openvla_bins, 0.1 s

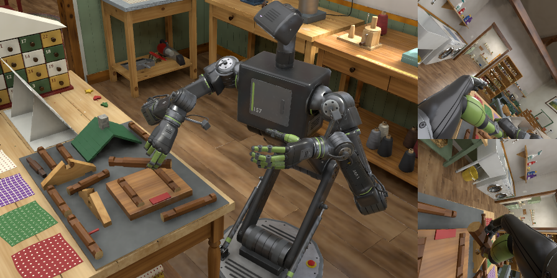R -180 74 1480, -53 69 50, -10 53 -84, 20, tips 15 30 124, 24 65 125, 7 65 125, -10 42 56, -22 42 51. L 148 5 1266, -91 -25 33, 42 -45 79, 96, tips 15 12 123, 21 -106 124, 4 -106 125, -13 -107 122, -28 -104 102. Base. Camera 1049, 0 -84 -54

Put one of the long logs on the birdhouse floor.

131 122 130 126 116 120 15 128 128 128 128 128 128 128 128 128 128 128 128 128 128 128 128 128 128 128 128 128 255 128 128 128 128 128 128 128 128 128 128 128 128 128 128 128 128 128 128
